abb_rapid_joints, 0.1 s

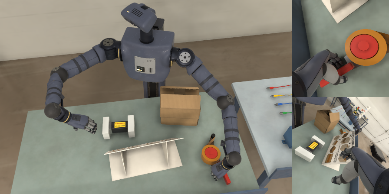R joints 87 44 -71 72 120 -95 -73, 552 -226 1097, 0 2 -100, -28 96 2, 78, tips 15 1 124, 21 93 125, 4 93 125, -12 94 122, -27 95 107. L joints 48 53 -50 50 83 -79 -74, 509 515 800, -25 33 -91, -39 83 41, 37, tips 15 -13 125, 22 -66 124, 4 -65 124, -13 -65 122, -28 -88 110. Torso joints 721. Base. Camera 1180 293 2273, -59 -17 -79, -22 97 -4
T_ROB_R: MoveAbsJ [86.8,44.3,-71.4,72.2,119.9,-95.3,-72.7], vmax, fine, tool0;
T_ROB_R: g_MoveTo 77.7;
T_ROB_R: Set_thumb [14.8,0.7,124.4];
T_ROB_R: Set_index [21.1,93.4,125.2];
T_ROB_R: Set_middle [4.2,93.4,125.0];
T_ROB_R: Set_ring [-12.1,94.4,121.6];
T_ROB_R: Set_little [-27.3,94.9,106.7];
T_ROB_L: MoveAbsJ [48.2,52.9,-50.4,50.1,83.1,-78.6,-73.9], vmax, fine, tool0;
T_ROB_L: g_MoveTo 37.4;
T_ROB_L: Set_thumb [14.9,-13.3,125.2];
T_ROB_L: Set_index [21.7,-66.3,124.4];
T_ROB_L: Set_middle [4.2,-65.0,124.4];
T_ROB_L: Set_ring [-12.5,-65.0,121.9];
T_ROB_L: Set_little [-27.7,-88.1,109.6];
Set_torso [721.1];
Set_base [0.0,0.0,0.0];

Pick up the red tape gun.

T_ROB_R: MoveAbsJ [86.9,44.0,-71.5,71.8,119.9,-95.4,-72.8], vmax, fine, tool0;
T_ROB_R: g_MoveTo 78.1;
T_ROB_R: Set_thumb [14.8,0.7,124.5];
T_ROB_R: Set_index [21.0,93.6,125.5];
T_ROB_R: Set_middle [4.2,93.8,125.0];
T_ROB_R: Set_ring [-12.1,94.3,121.6];
T_ROB_R: Set_little [-27.2,95.0,106.7];
T_ROB_L: MoveAbsJ [48.4,52.4,-50.6,49.3,82.9,-78.7,-74.2], vmax, fine, tool0;
T_ROB_L: g_MoveTo 8.0;
T_ROB_L: Set_thumb [17.9,-52.3,115.2];
T_ROB_L: Set_index [20.7,-67.3,126.4];
T_ROB_L: Set_middle [3.2,-71.0,128.4];
T_ROB_L: Set_ring [-12.6,-64.9,121.9];
T_ROB_L: Set_little [-27.9,-89.6,109.0];
Set_base [0.2,0.0,0.0];
